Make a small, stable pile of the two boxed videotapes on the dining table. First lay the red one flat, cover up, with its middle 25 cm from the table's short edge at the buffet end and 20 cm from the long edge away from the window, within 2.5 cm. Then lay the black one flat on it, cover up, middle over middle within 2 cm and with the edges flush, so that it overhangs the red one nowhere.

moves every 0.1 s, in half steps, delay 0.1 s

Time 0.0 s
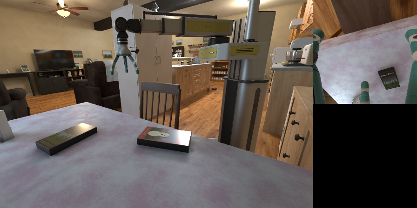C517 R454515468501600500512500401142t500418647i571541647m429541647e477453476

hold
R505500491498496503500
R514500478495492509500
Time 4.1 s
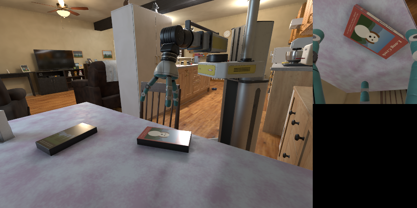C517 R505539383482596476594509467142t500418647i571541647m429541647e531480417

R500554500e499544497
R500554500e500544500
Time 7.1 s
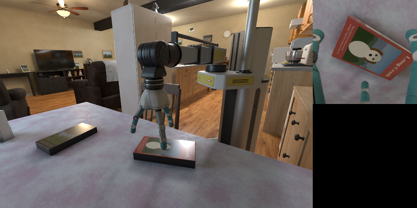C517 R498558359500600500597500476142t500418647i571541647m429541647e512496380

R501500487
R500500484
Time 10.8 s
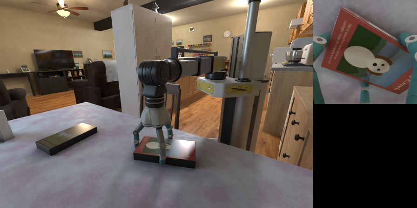C517 R498570356500600500597500475120t500432647i560534647m443532647e512509377

Ri485492502m515492501
Rt500509501i485493502m516493501
hold
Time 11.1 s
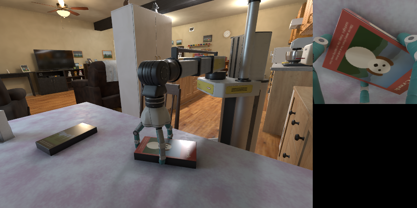C517 R498570356500600500597500475117t500434647i560533647m443532647e512509377

Ri484494502
hold
R502492501e502492501
R502478501e502478501
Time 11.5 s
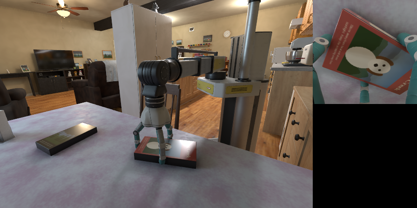C517 R498570356500600500597500475117t500434647i559533647m443532647e512509377

R500466500e500466500
R499464502e498466499
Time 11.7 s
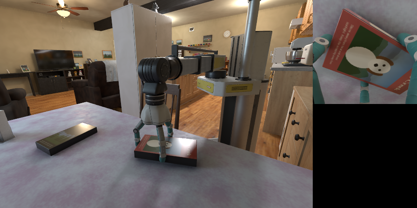C517 R499567356500600500597500475117t500434647i559534648m443532647e512507377

R499474502e499476502
Ri484495502m517494501e500492500
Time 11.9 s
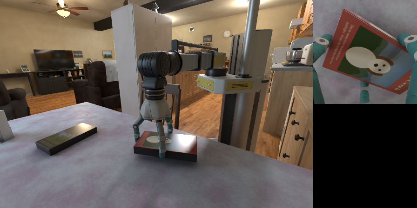C517 R499564356500600500597500475117t500434647i559534648m443532647e512503377

R500500500
hold
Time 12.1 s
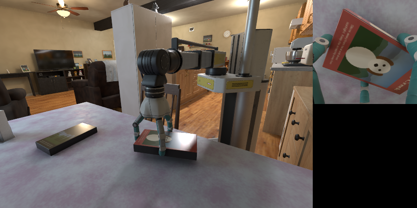C517 R498563356500600500597500475117t500434647i559534648m444532647e512501377

hold
R511500490495504501500
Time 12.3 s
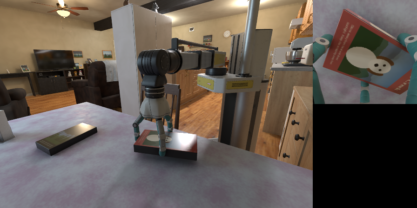C517 R499563356500600500597500475117t500435647i560534648m444532647e512501377

R524500480490508505500i483495502
R540498466486514508500
